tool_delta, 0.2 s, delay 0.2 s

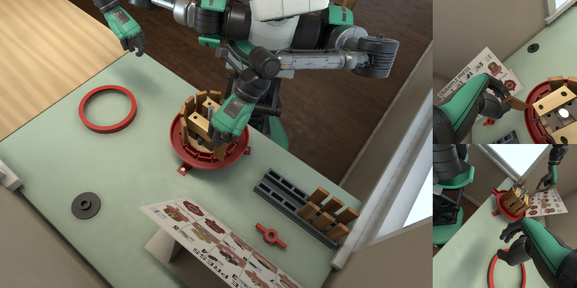R -222 703 749, 0 100 0, 77 0 -64, 21, tips 15 28 124, 23 64 125, 6 65 126, -10 40 66, -22 39 60. L 52 657 398, 0 100 0, 65 0 76, 7, tips 15 -36 124, 24 -59 125, 6 -58 125, -10 -41 56, -22 -42 51. Base. Camera 895, 5 87 49, 100 -6 0

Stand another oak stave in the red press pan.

R500500500500500500501t500500500i500500500r500500500l500500500 L582486520500500500493t502485495i498507498m500508497r500498499l500500500 B500500500
